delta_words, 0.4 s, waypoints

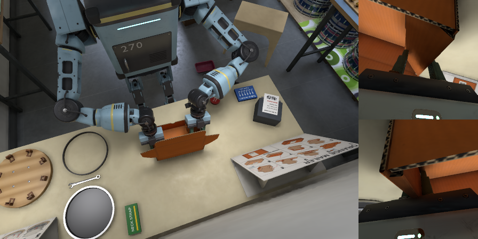R -126 1012 286, 13 88 -46, 96 0 27, 14. L 80 973 348, 2 85 -52, 96 13 25, 45. Base. Camera 1873, -1 91 41, 100 1 0

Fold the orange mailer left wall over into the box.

R left 1 down 12 near 2 tipnear 1 L right 15 down 25 near 4 tipaway 2 tipright 7 close 31 B500500500
